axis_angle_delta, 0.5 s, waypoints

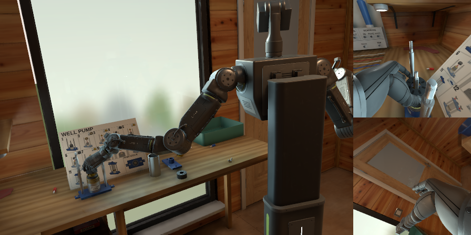R 399 -432 461, 75 65 12, 66 -74 -16, 81, tips 13 -10 103, 18 89 104, 3 90 105, -11 90 102, -24 88 86. L 262 808 131, 55 28 -79, 46 -89 0, 31, tips 12 -9 104, 12 -67 105, 5 -38 53, -8 -36 47, -18 -35 43. Base. Camera -973 601 656, 95 -17 -26, -20 -98 -8

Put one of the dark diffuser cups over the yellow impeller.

right position: 0.0 -0.1 0.0
left position: 0.0 0.0 -2.2; gripper: 1.6; thumb: 0.0 -1.1 0.0; index: 0.1 1.1 -0.1; middle: 0.0 0.1 0.1; ring: 0.0 0.0 0.0; little: 0.0 0.0 0.0
base: 0.0 -0.1 -0.1
